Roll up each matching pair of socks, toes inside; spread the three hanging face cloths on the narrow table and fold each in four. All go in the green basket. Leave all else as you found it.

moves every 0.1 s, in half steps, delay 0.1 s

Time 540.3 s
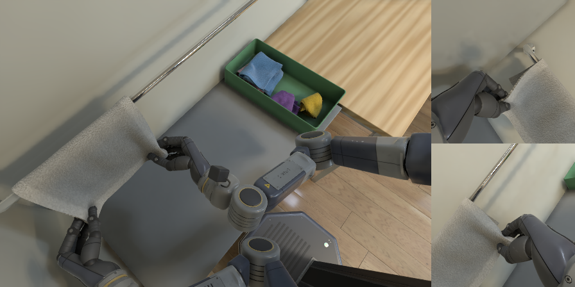C566 R463619296402518504507514599000t516544622i521559625m504558624r488555622l473556609e563646308 L433619264489518598598485513000t514462625i522449626m504450626r488453622l473451609e521655240

R543500478489500491500e502506492 L543500478488502489500
R544502480489500491500 L544502480489502491500
R544504482490500490500 L545504481490500490500
R543504485490500490500 L546504486490500490500
R544504487492500491500 L544504487492500491500
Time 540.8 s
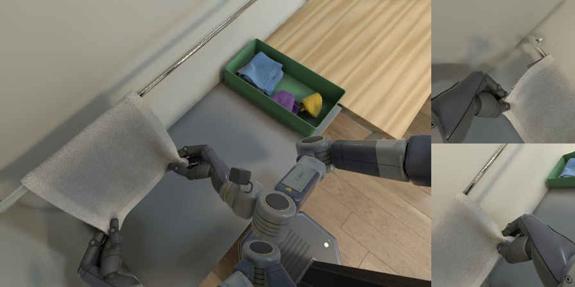C566 R475621291404528502509524597000t516544622i521559625m504558625r488554622l473556609e564648305 L444620259492528596596476515000t514462625i522449626m504449626r488453622l473451609e522657238

R545506488493500493500 L545506488493502493500
R545508491494500495500 L546506490494502495500
R546508493494502495500 L547506494494500495500e524508489
R545508496495502493500e521520481 L545508496494500495500
R542506498497500495500 L542508498495502496500
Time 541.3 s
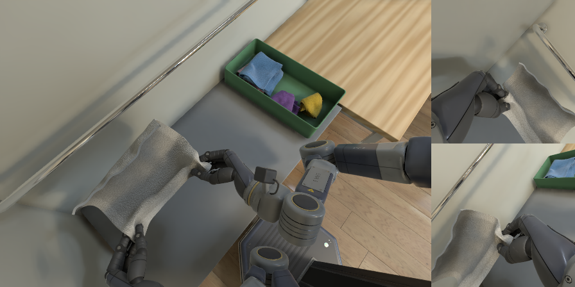C566 R487623289406535500511529595000t516544622i521559625m504558625r488554622l473556609e569653302 L457623257494535594594471517000t514462625i522449626m504449626r488453622l473451609e528660234

R538506498496500498500 L538506498495502496500
R529504500498500497500 L529504500
R520504501498500497500e512510489 L520504501499500498500
Re509508489 L510502500499500498500
hold
